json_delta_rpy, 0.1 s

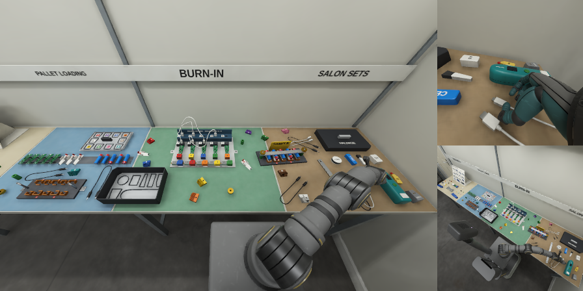R 398 -613 22, 51 -19 -84, -35 -93 0, 10, tips 14 23 90, 15 54 91, 5 37 62. Base. Head 0 48. Camera 18 157 699, 67 0 -74, 0 -100 0

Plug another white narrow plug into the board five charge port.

{"arm": {"grip": 0.17}}
